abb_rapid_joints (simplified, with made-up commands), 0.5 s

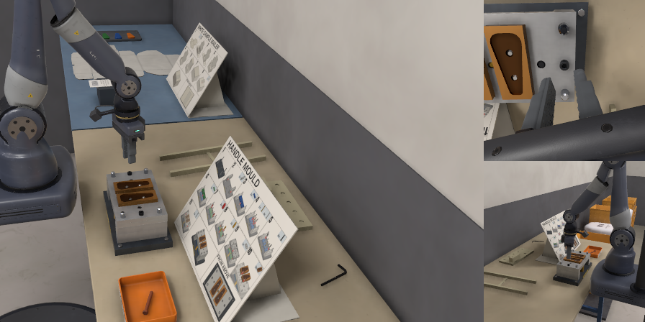R joints -4 17 124 0 38 168, 327 17 152, 1 0 -100, -28 96 0, 24. Torso joints 595. Base. Camera 159 -1294 899, 32 81 -49, 94 -32 7
MoveAbsJ [-3.6,17.1,124.2,-0.1,38.2,167.6], v10, fine, tool0;
g_MoveTo 24.1;
Set_torso [595.0];
Set_base [0.0,0.0,0.0];

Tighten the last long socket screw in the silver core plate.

MoveAbsJ [-4.0,5.5,119.3,-0.5,54.9,168.3], v150, fine, tool0;
g_MoveTo 85.1;
Set_base [0.1,0.1,0.0];
